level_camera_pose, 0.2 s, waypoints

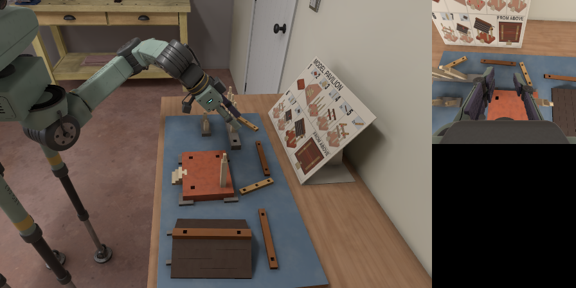R 67 456 650, 64 76 9, 16 -1 -99, 38. Base. Camera 670, 2 65 76, 100 -3 0
R517614413564576509516499401038 B500500500

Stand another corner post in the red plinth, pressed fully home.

R515615425563577512518500402038
